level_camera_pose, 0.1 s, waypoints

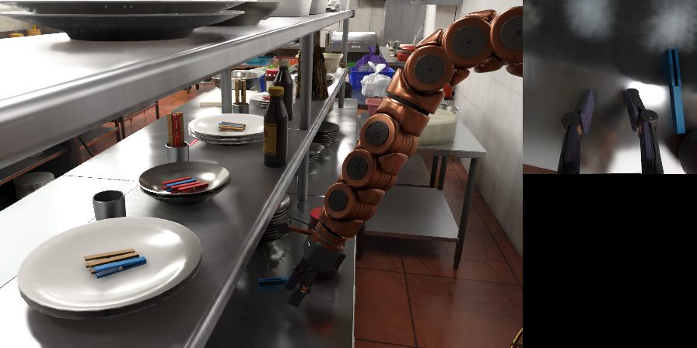R 66 553 775, -46 89 -2, -4 0 100, 40. Camera 596, 0 36 93, 100 0 0
R517638444454589498496500600040

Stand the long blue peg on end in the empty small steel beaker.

R516638445454589498496500600056
